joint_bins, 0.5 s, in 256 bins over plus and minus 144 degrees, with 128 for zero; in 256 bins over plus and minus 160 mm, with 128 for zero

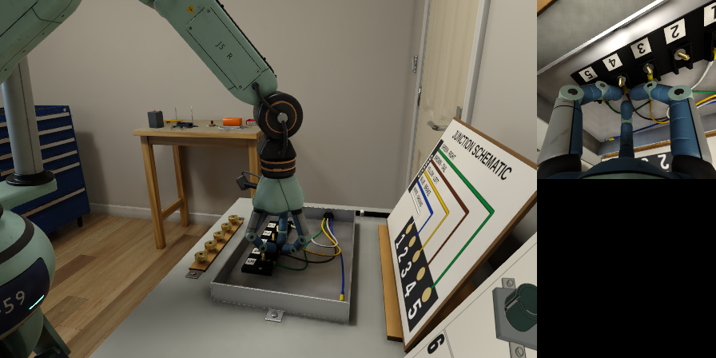R joints -21 40 95 -4 39 -11, 486 198 19, 0 0 -100, 82 57 1, 14, tips 0 -15 132, 12 7 133, -13 8 133. Torso joints 290. Base. Camera 622 -348 343, -26 91 -31, 96 26 -3

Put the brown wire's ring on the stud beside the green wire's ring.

128 129 126 128 129 127 22 128 130 127 127 127 127 129 127 127 128 128 128 128
